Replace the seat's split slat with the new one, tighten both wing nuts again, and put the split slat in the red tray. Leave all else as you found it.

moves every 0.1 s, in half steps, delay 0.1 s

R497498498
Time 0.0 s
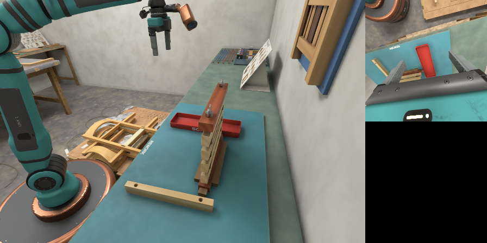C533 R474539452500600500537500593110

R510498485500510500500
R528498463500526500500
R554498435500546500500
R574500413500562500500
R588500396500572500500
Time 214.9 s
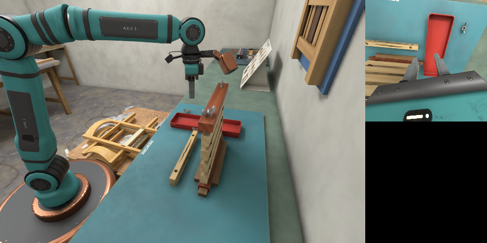C533 R503577418499600499499501600040

R484588622
R482588621501500498500
R483586620
R485580611
R487570597
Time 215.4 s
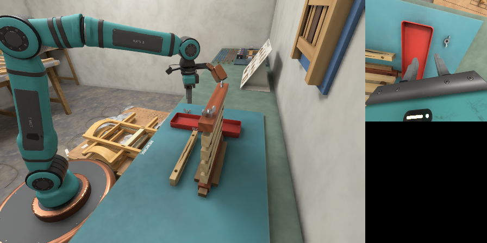C533 R500595442500600499493501600040

R489558580
R490542561
R493526542
R494514523
R497506512
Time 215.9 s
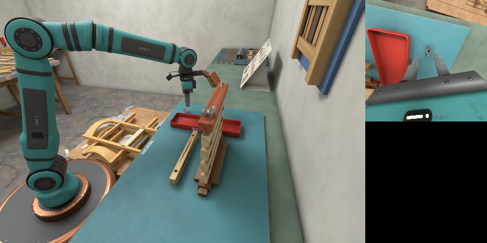C533 R499606458500600500493500600040

R497502505
hold
hold
hold
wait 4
R498522499500496500500
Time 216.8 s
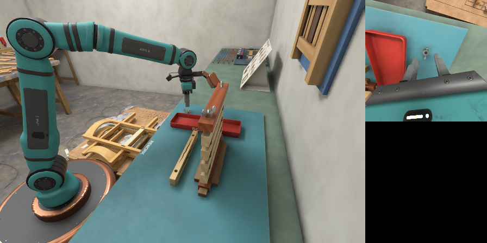C533 R498608460500600500493500600040

R497548498500494500500
R496564499
R496560499
R496538499
hold
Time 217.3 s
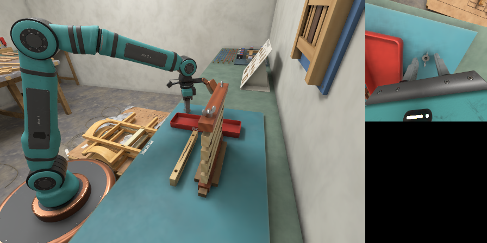C533 R498618460500600500490500600040

R498504499
hold
R498498499500500500460
hold
hold
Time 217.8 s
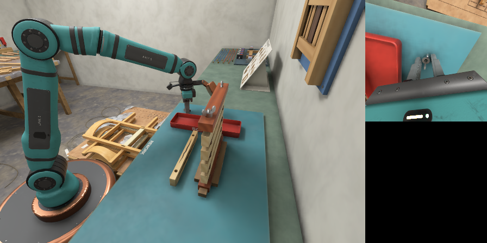C533 R498619460500600500490500600017

hold
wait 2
R499468494500486500500
R503436485500470500500
R514408459500440500500
R523396431500414500500
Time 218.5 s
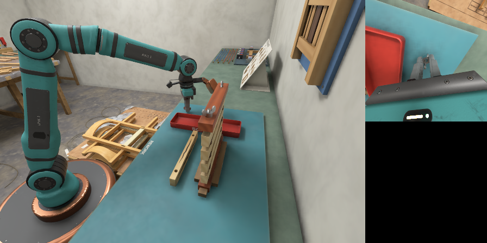C533 R499614459500600500481500598016

R532394408500396500500
R535394396500388500500
R536392391500384500500
R536392391500384500500
R536392391500384500500
